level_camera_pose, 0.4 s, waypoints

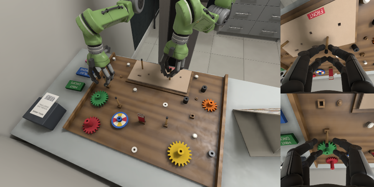R -226 507 415, -9 97 -24, 94 0 -35, 39, tips 18 -33 147, 18 22 147, -18 24 147, -18 -21 147. L 87 493 426, -19 96 -20, 76 2 -65, 4, tips 18 8 147, 18 -12 147, -18 -7 146, -18 7 146. Base. Camera 596, -8 84 54, 100 9 0
R444627354491597476594500465039t500500500i500500500m500500500r500500500 L522623357481596480576502435004t500500500i500500500m500500500r500500500 B500500500

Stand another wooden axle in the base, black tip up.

R444627354491597476594500465021t500509500i500490500m500490500r500508500 L522625356481596480576502435000t500495498i500507498m500502499r500498499
